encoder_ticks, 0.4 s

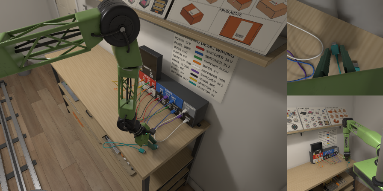R joints 3 75 110 26 -41 3, 870 -115 829, 51 -32 -80, -52 -85 0, 29. Torso joints 971. Base. Camera 579 -613 1676, 31 70 -65, 92 -40 1
2085,2902,3295,2341,1578,2087,29,971,0,0,2048

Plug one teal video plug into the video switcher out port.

2085,2906,3293,2339,1577,2088,29,971,0,0,2048
